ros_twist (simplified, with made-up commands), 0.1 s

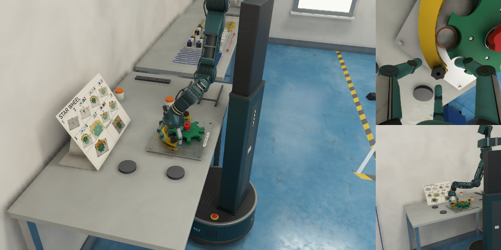R 63 431 73, 0 0 -100, -89 -46 0, 77, tips 0 -47 153, 40 23 152, -41 23 152. Base. Camera -635 1573 1053, 40 -73 -56, -87 -49 2

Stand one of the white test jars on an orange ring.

twist: {linear: {x: 0.069, y: -0.030, z: 0.104}, angular: {x: 0.00, y: 0.00, z: -0.13}}
gripper: {position: 0.077}
thumb: {thumb_x: 0.000, thumb_y: 0.000, thumb_z: 0.000}
index: {index_x: 0.000, index_y: 0.000, index_z: 0.000}
middle: {middle_x: 0.000, middle_y: 0.000, middle_z: 0.000}
cmd_vel: {linear: {x: 0.000, y: 0.000}, angular: {z: 0.00}}
